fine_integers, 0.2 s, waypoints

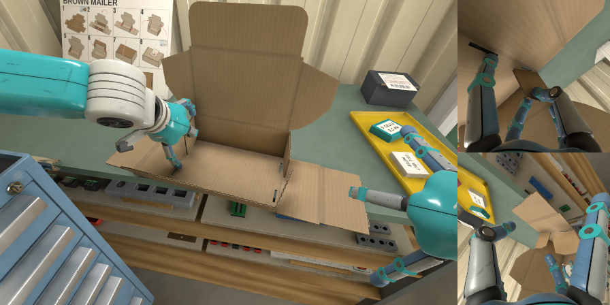R 347 -168 118, 69 11 -72, 3 98 18, 69, tips 0 -45 123, 96 0 108, 0 37 123, -94 0 111. L 520 164 63, 65 -12 -75, 18 98 -1, 0, tips 0 5 121, 75 0 122, 0 -5 123, -48 0 123. Base. Head 9 42. Camera 157 12 351, 73 11 -67, 15 -99 0
34734,-16839,11782,1231,23753,2002,6853,0,-4542,12338,9633,0,10850,0,3651,12336,-9402,0,11054,51987,16447,6275,2119,24072,-927,0,0,455,12105,7456,0,12228,0,-519,12301,-4798,0,12301,0,0,0,1524,7386

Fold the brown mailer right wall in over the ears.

34485,-18162,11074,3225,22123,2485,5741,0,-3642,12338,9641,0,10869,0,3251,12336,-9592,0,10833,52013,16651,5378,2073,23889,-856,58,0,-1744,10362,7654,0,12152,0,2773,9323,-4857,0,12322,-8,0,0,1524,7383
